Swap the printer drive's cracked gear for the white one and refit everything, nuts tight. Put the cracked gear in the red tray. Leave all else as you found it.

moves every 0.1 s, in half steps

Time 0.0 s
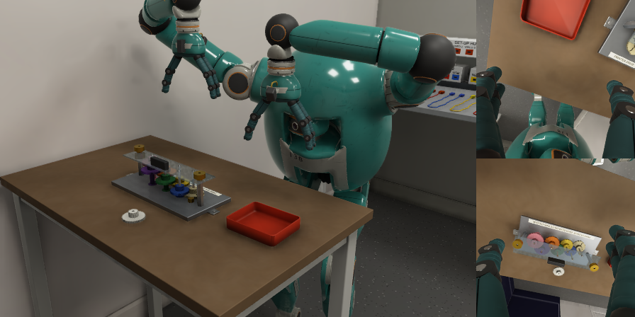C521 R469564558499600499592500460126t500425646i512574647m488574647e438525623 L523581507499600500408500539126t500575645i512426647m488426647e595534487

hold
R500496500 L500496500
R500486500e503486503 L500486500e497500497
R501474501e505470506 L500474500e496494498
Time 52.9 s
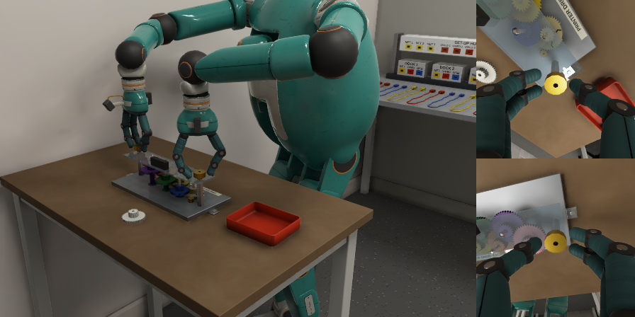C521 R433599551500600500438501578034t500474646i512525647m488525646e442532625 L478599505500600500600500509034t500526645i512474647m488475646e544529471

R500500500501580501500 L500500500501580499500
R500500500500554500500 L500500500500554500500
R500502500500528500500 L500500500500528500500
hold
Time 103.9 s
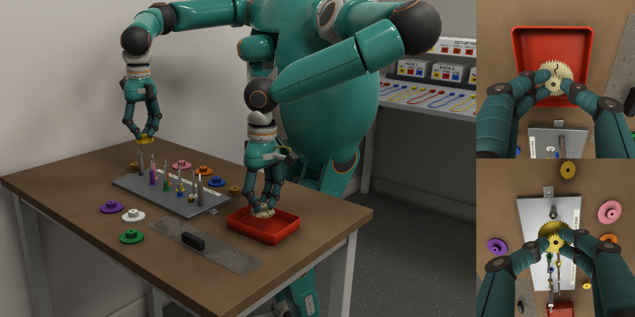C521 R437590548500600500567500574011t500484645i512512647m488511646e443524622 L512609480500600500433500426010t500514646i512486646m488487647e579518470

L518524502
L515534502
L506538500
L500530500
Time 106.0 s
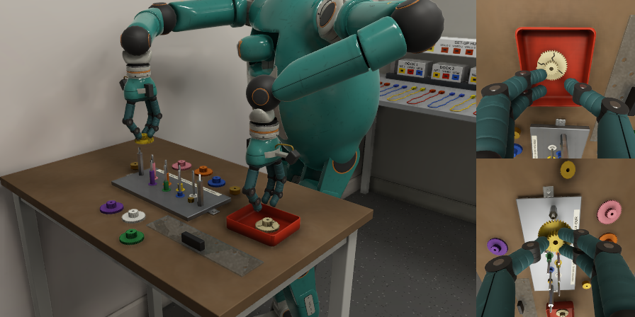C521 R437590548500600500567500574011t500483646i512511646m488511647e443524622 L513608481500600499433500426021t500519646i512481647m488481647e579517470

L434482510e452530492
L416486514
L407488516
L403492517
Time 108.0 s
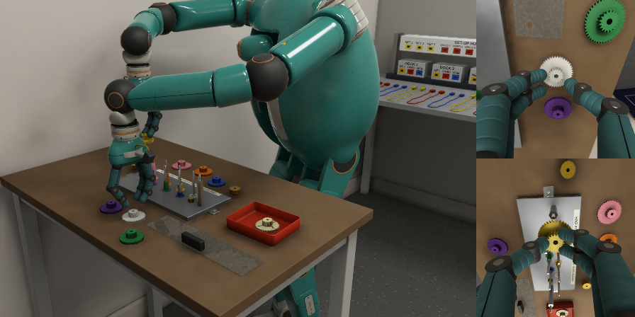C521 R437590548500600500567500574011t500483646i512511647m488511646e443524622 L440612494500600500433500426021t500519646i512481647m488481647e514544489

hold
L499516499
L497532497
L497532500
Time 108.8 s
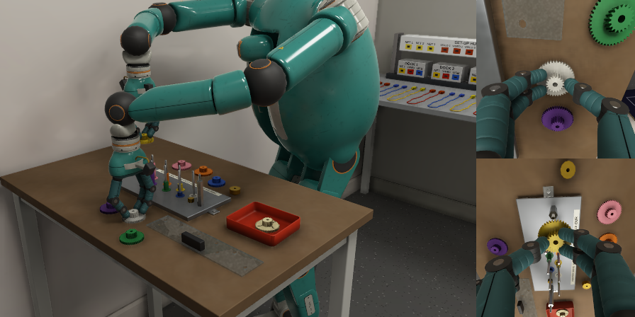C521 R437590548500600500567500574011t500484646i512511647m488511646e443524622 L440618493500600500433500426021t500519646i512481647m488481647e514547491

hold
Lt500494500i500505500m500505500
hold
Lt500494500i500505500m500505500
Lt500494500i500505500m500505500
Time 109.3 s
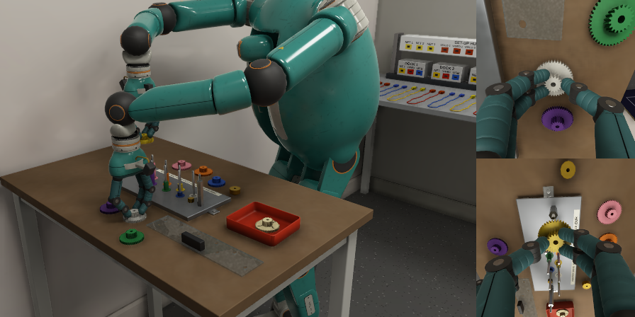C521 R437590548500600500567500574011t500484646i512511647m488511646e443524622 L440618493500600500433500426012t500515646i512485647m488485647e514547491

Lt500499499i500505500m500503500
Lt500496498i500502499m500503499
Lt500492496i500504497m500505497
Lt500487495i500506497m500508497
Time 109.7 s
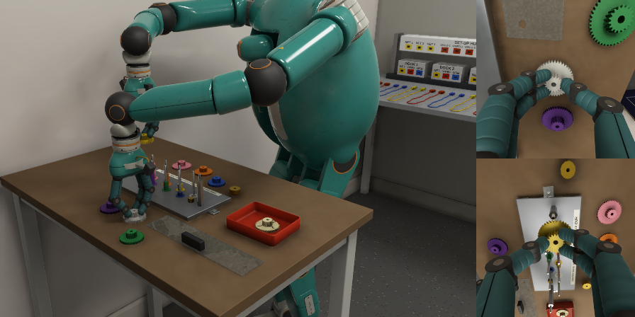C521 R437590548500600500567500574011t500484646i512511647m488511646e443524622 L440618493500600500433500426010t500514646i512487647m488487647e514547491

L499492499i500508497m500508497
L499476499
L503460503m500509497
L512450511
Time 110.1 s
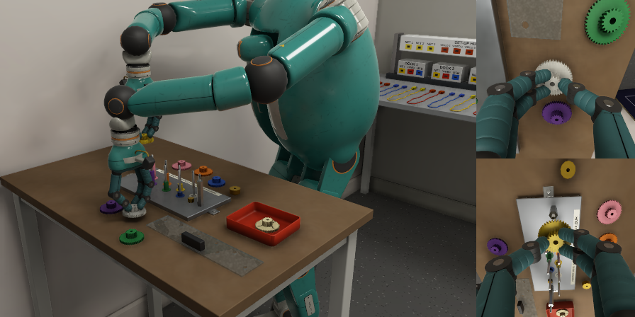C521 R437590548500600500567500574011t500484646i512511647m488511646e443524622 L440614494500600500433500426007t500511645i512487646m488487647e514544489

L526444520t500491496
L541442531
L556446541t500493497i500506498m500507497
L568450549t500495498i500504499m500505498
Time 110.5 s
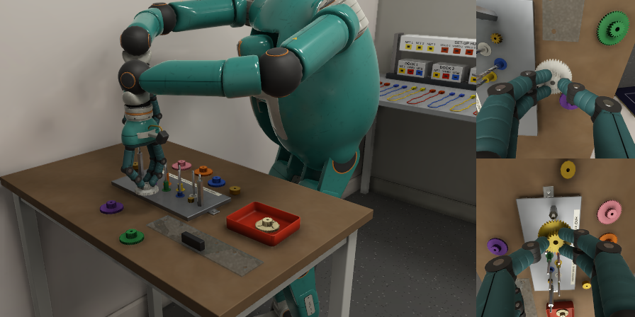C521 R437590548500600500567500574011t500484646i512511647m488511646e443524622 L448601500499600500433500426007t500511645i512487646m488487647e522539483

L574462552t500496498m500504498
L575476554
L571488552
L563498546
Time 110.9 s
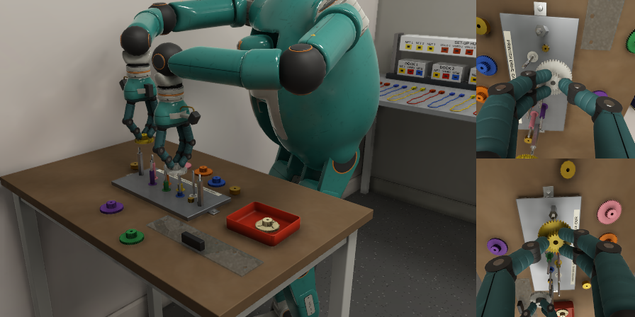C521 R437590548500600500567500574011t500484646i512511647m488511646e443524622 L463596510499600500433500426008t500512645i512487646m488487646e531537477

L549504537
L533508524
L516508512
L505508506
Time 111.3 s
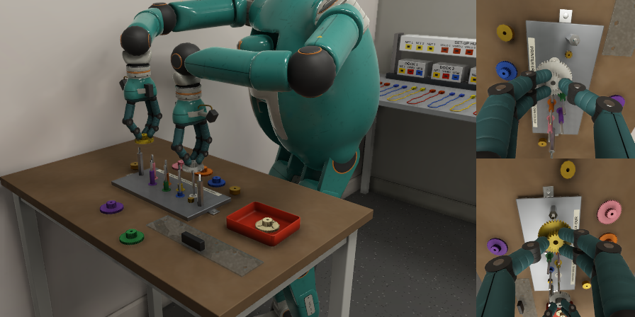C521 R437590548500600500567500574011t500484646i512511647m488511646e443524622 L472597517500600500433500426008t500512645i512487646m488487646e535538476

L501506501
hold
hold
hold
L496498498
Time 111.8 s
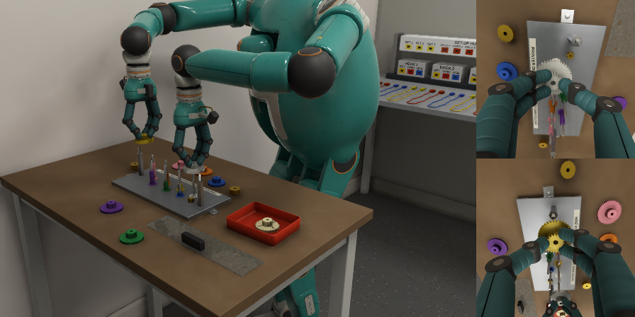C521 R437590548500600500567500574011t500484646i512511647m488511646e443524622 L473598518500600500433500426008t500512645i512487646m488487646e535539476

L495496497
L497496497
hold
L500502500
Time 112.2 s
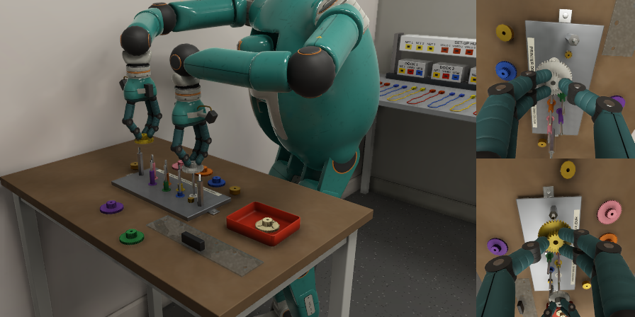C521 R437590548500600500567500574011t500484646i512511647m488511646e443524622 L472597517500600501433501426008t500512645i512487646m488487646e535538476

L500504500
L500506500
L500508500
L500508500
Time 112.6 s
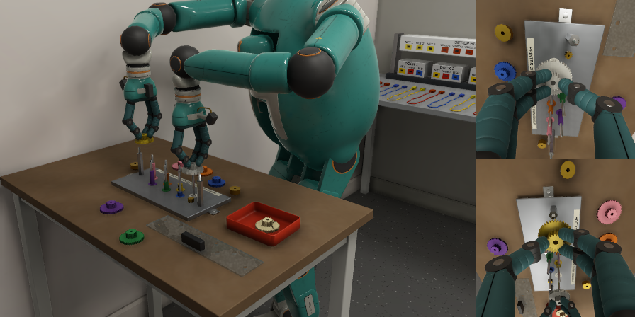C521 R437590548500600500567500574011t500484646i512511647m488511646e443524622 L472598517500600501433501426008t500512645i512487646m488487646e535539476

L500506500499500501500
L500504500
hold
hold
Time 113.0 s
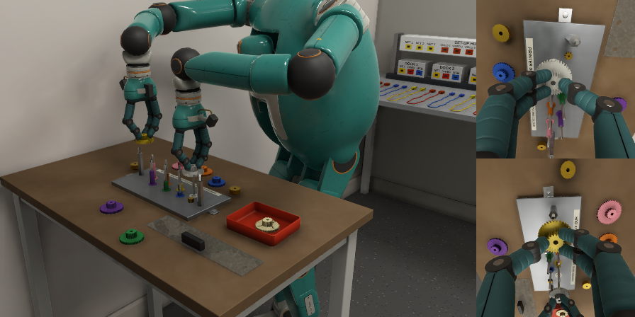C521 R437590548500600500567500574011t500484646i512511647m488511646e443524622 L472599517500600500433500426008t500512645i512487646m488487646e535540476

hold
L500514500
L500528500
L500538500
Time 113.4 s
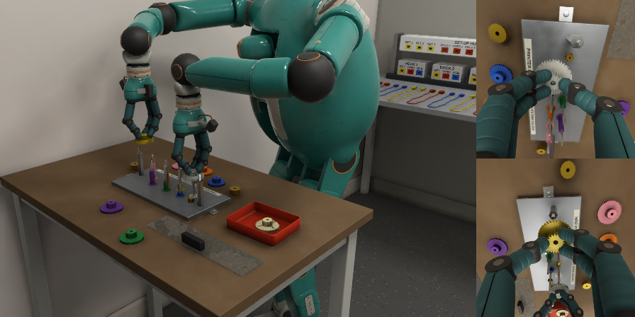C521 R437590548500600500567500574011t500484646i512511647m488511646e443524622 L472603517500600500433500426008t500512645i512487646m488487646e535541476

L500542500
L500544500
L500540500
L500530500
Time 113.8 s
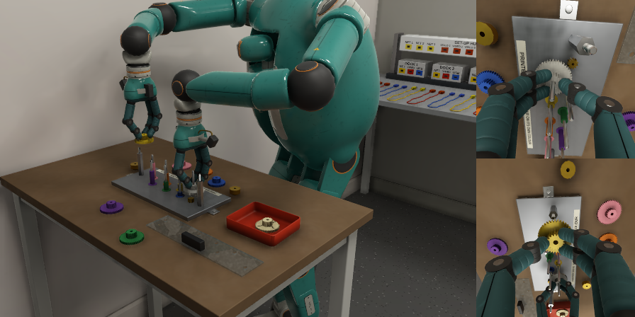C521 R437590548500600500567500574011t500484646i512511647m488511646e443524622 L472611517500600500433500426008t500512645i512487646m488487646e535546478

L500518500
L501508501
hold
L500500500
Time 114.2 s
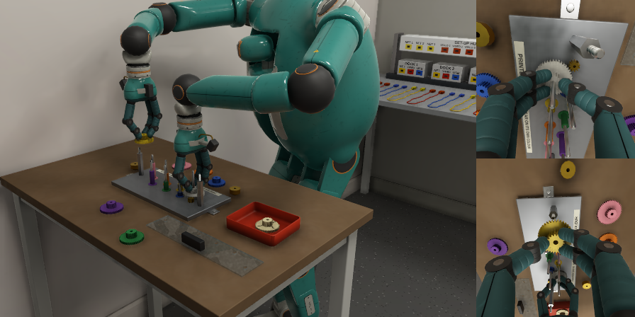C521 R437590548500600500567500574011t500484646i512511647m488511646e443524622 L472614517500600500433500426008t500512645i512487646m488487646e536547478

hold
Lt500497499i500503498m500503499
Lt500499500i500501500m500501500
L500498500t500501500i500499500m500499500
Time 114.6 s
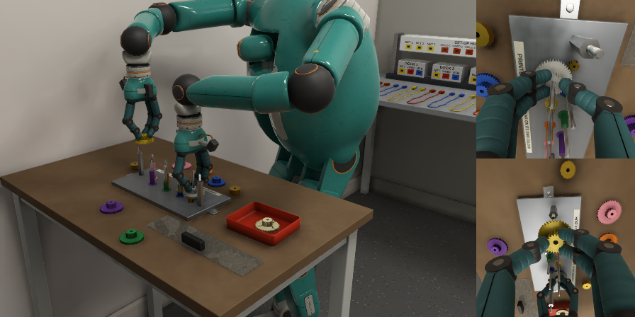C521 R437590548500600500567500574011t500484646i512511647m488511646e443524622 L472614517500600500433500426009t500513646i512487646m488487646e536547478

L500496500t500502500i500498500m500498500
L500494500t500503500i500496500m500496500
L500484500t500504500i500495500m500495500
L500472500t500505500i500495500m500494500
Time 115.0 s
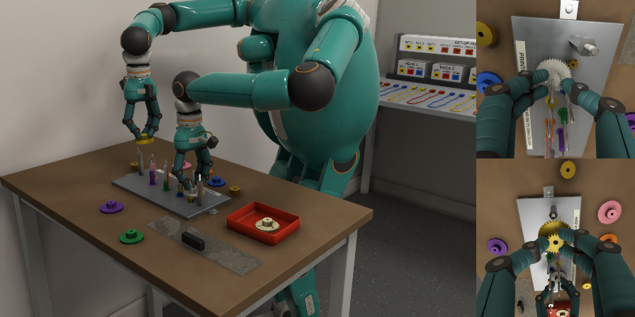C521 R437590548500600500567500574011t500484646i512511647m488511646e443524622 L472611517500600500433500426017t500516646i512483646m488483646e536546478

L500458500i500497500m500497500
L500450500i500499500m500499500
L500450500m500501500
L501456501t500501500
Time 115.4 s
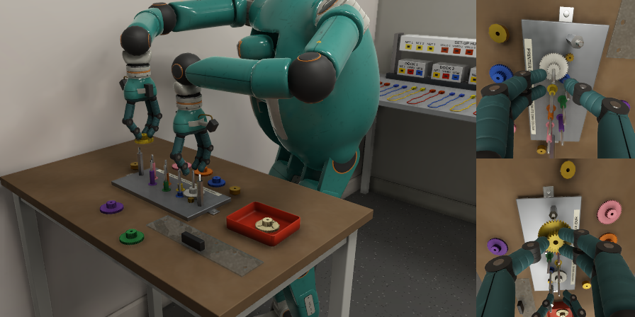C521 R437590548500600500567500574011t500484646i512511647m488511646e443524622 L472601517499600500433500426021t500519646i512481646m488481646e535541476

L505466512
L513480526
L527498551
L540512574
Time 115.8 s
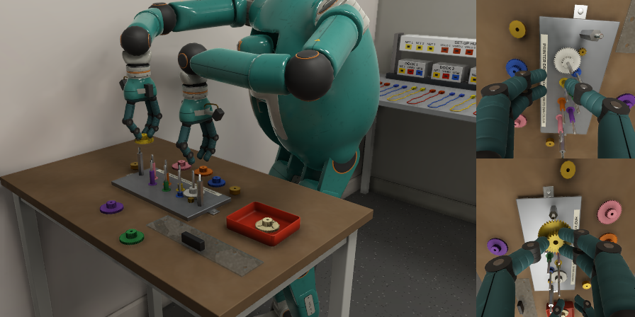C521 R437590548500600500567500574011t500484646i512511647m488511646e443524622 L476598525500600500433499426022t500520646i512481646m488481646e534540476

L545532586
L542546583
L532554560e483540520
L519552536e492532515
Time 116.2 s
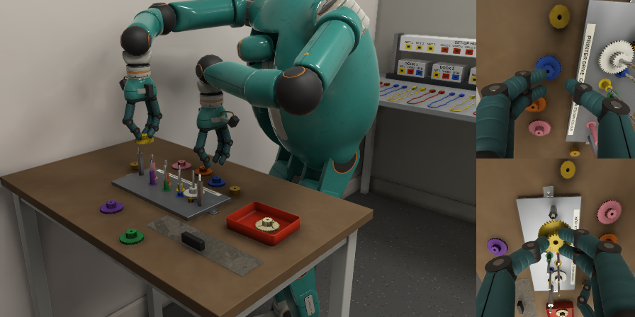C521 R438590548500600500567500574011t500484646i512511647m488511646e443524622 L484606540500600500433499426022t500520646i512481646m488481646e530549481

L510538518
L503520506
hold
hold
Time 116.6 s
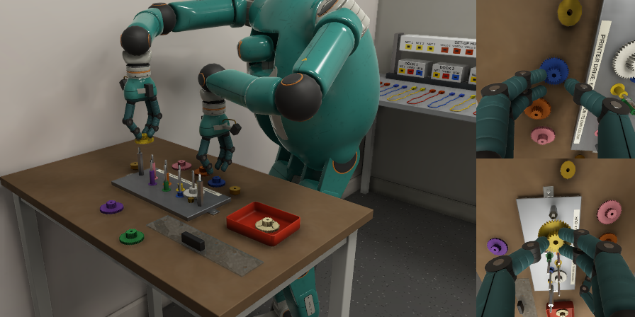C521 R437590548500600500567500574011t500484646i512511647m488511646e442524622 L485612542500600500433500426022t500520646i512481646m488481646e530552482

hold
L501516501
L503532503
L503534503
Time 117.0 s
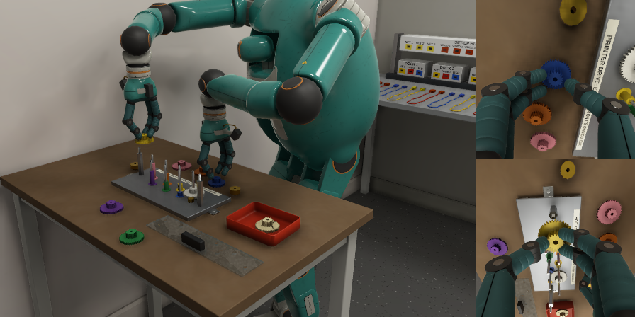C521 R437590548500600500567500574011t500484646i512511647m488511646e442524622 L485616542500600500433500426022t500520646i512481646m488481646e531554483

L500524500
L500514500
hold
L500500500
hold
Lt500495500i500504500m500504500
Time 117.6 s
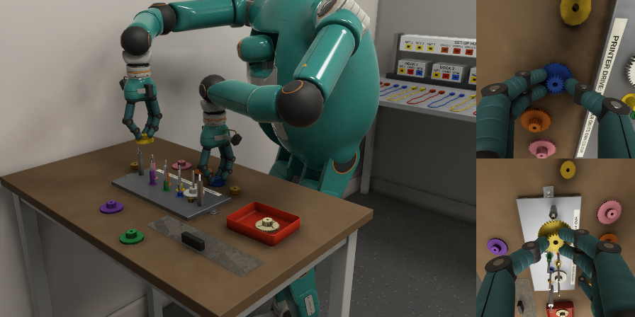C521 R437590548500600500567500574011t500484646i512511647m488511646e442524622 L485619542500600500433500426022t500520646i512481646m488481646e532556483

Li500505500
Lt500494500m500505500
Lt500494500i500505500m500505500
Lt500499500i500501500m500505500
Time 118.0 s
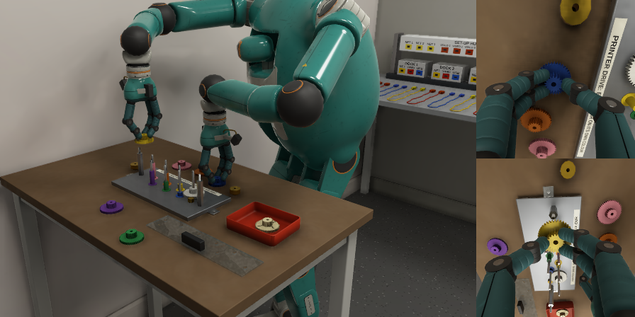C521 R437590548500600500567500574011t500484646i512511647m488511646e442524622 L485619542500600500433500426013t500515646i512485647m488485647e532556483

Lt500497498i500502499m500501499
Lt500493497i500505498m500504498
Lt500489495i500507497m500506497
L500498500t500492497i500506498m500505498
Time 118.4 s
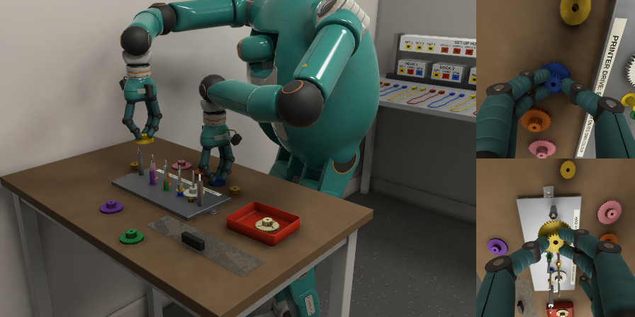C521 R437590548500600500567500574011t500484646i512511647m488511646e442524622 L485619542500600500433500426011t500514645i512485646m488486646e532556483

L500482500t500492497m500506498
L499466499
L493454493i500507498
L484446482
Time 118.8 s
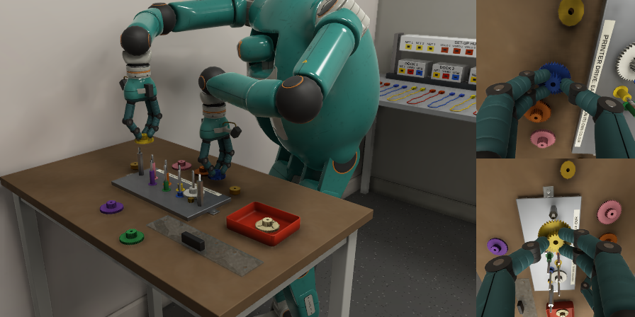C521 R437590548500600500567500574011t500484646i512511647m488511646e442524622 L485612542500600500433500426010t500513645i512485646m488486646e531553482

L469440466t500492497
L457442449m500506498
L444450435t500491497
L439458429
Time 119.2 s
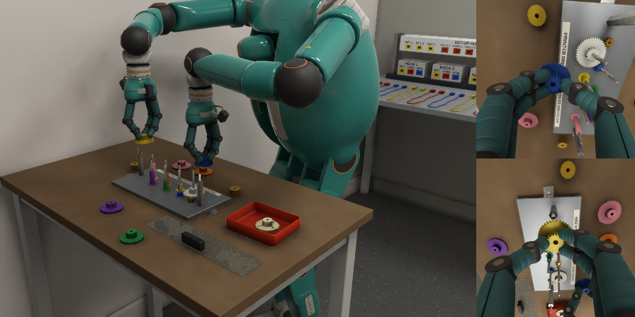C521 R437590548500600500567500574011t500484646i512511647m488511646e442524622 L476600531500600500433500426010t500513645i512486647m488486646e530544479

L443472433i500508497m500507497
L451486442t500491496
L464498460
L479506476m500507498
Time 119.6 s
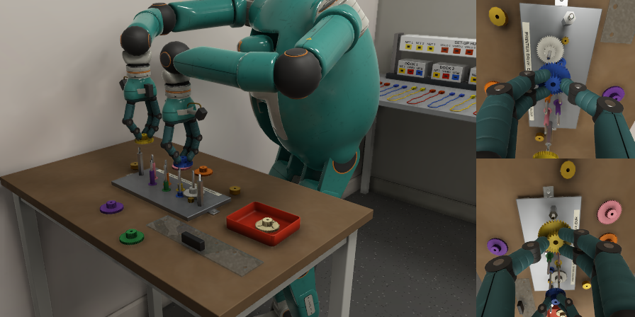C521 R437590548500600500567500574011t500484646i512511647m488511646e442524622 L465596519500600500433500426010t500513645i512486646m488487646e529540479

L491508490
L497506497t500490496i500509497
L500504500
hold
